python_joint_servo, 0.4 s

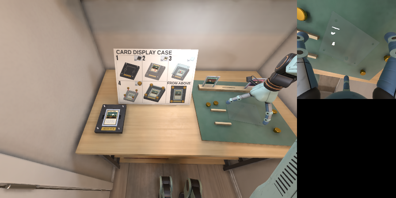R joints 31 24 88 6 59 65, 444 -270 63, 0 0 -100, -16 -99 0, 142, tips 0 -98 136, 85 49 136, -85 49 136. Torso joints 167. Base. Camera 55 216 571, 62 5 -79, 8 -100 0
arm.servo_j([0.542, 0.420, 1.536, 0.112, 1.024, 1.134])
arm.gripper.move(0.142)
arm.move_thumb(0.000, -0.098, 0.136)
arm.move_index(0.085, 0.049, 0.136)
arm.move_middle(-0.085, 0.049, 0.136)
torso.move(0.167)
base.move(0.000, 0.000, 0.000)

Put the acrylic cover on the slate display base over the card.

arm.servo_j([0.540, 0.444, 1.548, 0.113, 0.990, 1.131])
arm.move_thumb(0.000, -0.096, 0.138)
arm.move_index(0.082, 0.047, 0.138)
arm.move_middle(-0.082, 0.048, 0.138)
